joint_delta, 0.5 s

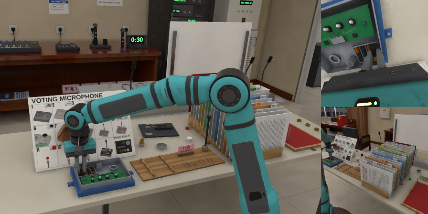R joints -70 15 98 0 66 52, 303 680 36, 0 -1 -100, -33 95 -1, 13. Base. Camera -783 507 737, 92 -10 -37, -9 -99 7

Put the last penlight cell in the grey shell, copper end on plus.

R501499503504493498515
